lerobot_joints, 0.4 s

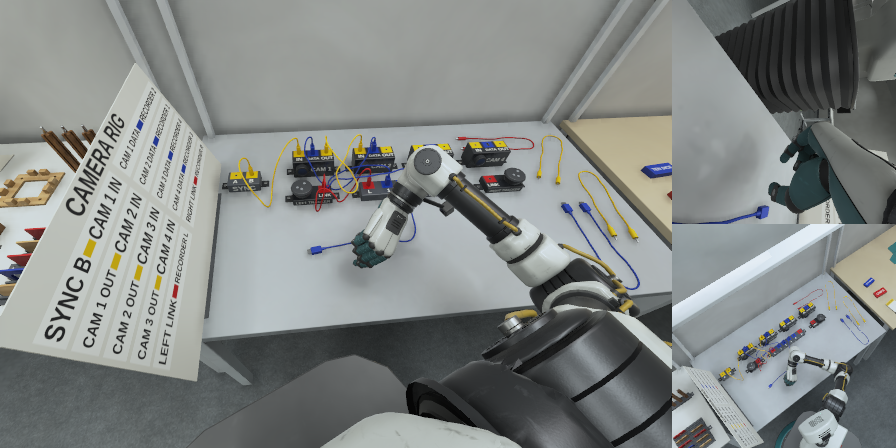R joints 5 53 114 106 -96 -125, 353 -262 852, 36 47 -81, -79 61 0, 17, tips 15 24 125, 15 69 126, 7 43 74, -10 40 66, -21 39 60. Torso joints 311. Base. Head -29 50. Camera 87 -42 1403, 52 -31 -80, -48 -88 3
{"j1.pos": 4.9, "j2.pos": 53.0, "j3.pos": 113.8, "j4.pos": 105.6, "j5.pos": -96.3, "j6.pos": -125.4, "grip.pos": 18, "thumb_x.pos": 14.9, "thumb_y.pos": 24.3, "thumb_z.pos": 124.6, "index_x.pos": 15.0, "index_y.pos": 69.2, "index_z.pos": 125.7, "middle_x.pos": 6.6, "middle_y.pos": 43.1, "middle_z.pos": 73.9, "ring_x.pos": -9.7, "ring_y.pos": 40.1, "ring_z.pos": 66.0, "little_x.pos": -21.3, "little_y.pos": 38.8, "little_z.pos": 59.5, "t1.pos": 311.1, "forward.pos": 0.0, "left.pos": 0.0, "turn_left.pos": 0.0, "pan.pos": -28.6, "tilt.pos": 49.7}

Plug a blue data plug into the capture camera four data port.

{"j1.pos": 4.9, "j2.pos": 53.1, "j3.pos": 113.4, "j4.pos": 105.9, "j5.pos": -96.3, "j6.pos": -126.0, "grip.pos": 17, "thumb_x.pos": 15.5, "thumb_y.pos": 24.8, "thumb_z.pos": 124.8, "index_x.pos": 14.9, "index_y.pos": 68.9, "index_z.pos": 125.6, "middle_x.pos": 6.6, "middle_y.pos": 43.2, "middle_z.pos": 74.1, "ring_x.pos": -9.8, "ring_y.pos": 40.5, "ring_z.pos": 65.8, "little_x.pos": -20.8, "little_y.pos": 38.9, "little_z.pos": 58.9, "t1.pos": 311.1, "forward.pos": -1.9, "left.pos": -34.8, "turn_left.pos": 7.1, "pan.pos": -28.6, "tilt.pos": 49.7}
